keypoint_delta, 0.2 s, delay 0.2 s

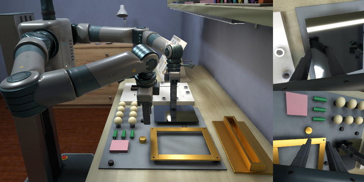R 30 397 766, 4 93 35, 12 -36 93, 42. L 169 475 1033, -1 98 -21, -5 -21 -98, 42. Base. Camera 512, -1 36 93, 100 3 0

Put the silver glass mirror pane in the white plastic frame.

R521479530498502481493511484 L500500500 B500500500
